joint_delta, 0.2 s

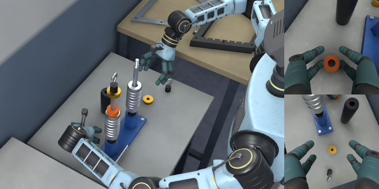R joints 100 75 -108 121 -81 54 -113, 446 -203 854, 22 45 -87, 90 -44 0, 75, tips 19 -46 131, 19 46 131, -19 45 131, -19 -45 131. L joints 51 19 -51 55 -94 65 -157, 595 49 727, 10 -67 -73, -99 -15 0, 31, tips 19 24 131, 19 -23 130, -19 -24 131, -19 24 131. Torso joints 597. Base. Camera 212 811 1897, 17 -65 -74, -94 -34 8

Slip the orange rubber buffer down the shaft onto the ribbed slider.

R500500500500500500500501t500501500i500500500m500500500r500500501 L500500500500500500500469t500479491i500533484m500534484r500466484
